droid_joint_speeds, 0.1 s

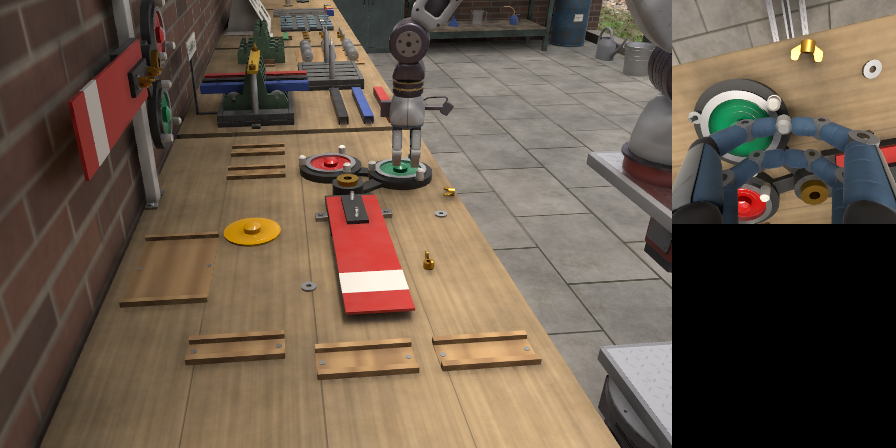R joints 14 34 112 1 35 -94, 780 -117 54, -1 1 -100, 17 99 1, 11, tips 18 -13 130, 18 14 130, -18 6 128, -18 -6 128. Torso joints 404. Base. Camera 1018 1017 522, -7 -88 -47, -100 9 -1

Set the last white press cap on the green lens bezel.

[0.42, 0.13, -0.20, -0.01, 0.08, -0.42, 1.00, 0.000, 0.000, 0.000, 0.000, 0.000, 0.000, 0.000, 0.000, 0.000, 0.000, 0.000, 0.000, 0.000, 0.000, 0.000, 0.00]
